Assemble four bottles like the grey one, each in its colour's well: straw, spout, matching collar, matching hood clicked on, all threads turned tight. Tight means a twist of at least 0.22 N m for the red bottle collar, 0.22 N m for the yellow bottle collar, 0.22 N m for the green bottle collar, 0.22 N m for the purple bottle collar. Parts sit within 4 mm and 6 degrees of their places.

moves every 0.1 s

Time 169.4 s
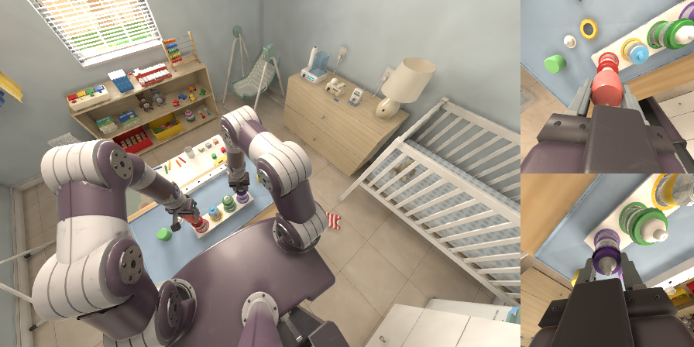C558 R476702351500600500401500486047e488578334 L426684310499600500600501498053e430560290

hold
L500500500
hold
hold
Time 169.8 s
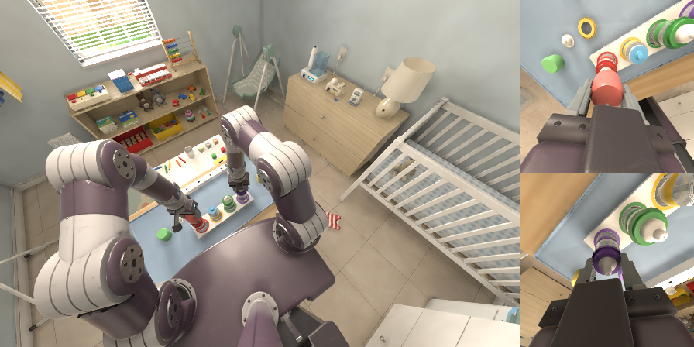C558 R476702351500600500401500486047e488578334 L426685310500600500600500498053e431561291

hold
hold
R500500499 L498508500501500500500e499508499
R500499499 L498517500503500500500
R500498499 L498522499
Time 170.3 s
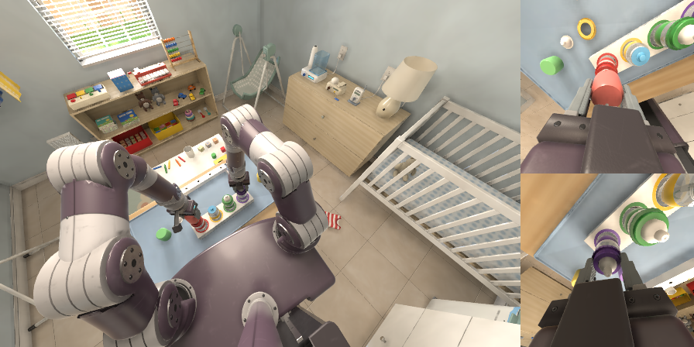C558 R476700351500600500401500486047e489576333 L426686310500600502600500498053e430562291

R499497499 L498521499502500500500
R499501499 L499520499
R499503499 L499515499501500499500
R500503499 L500512499
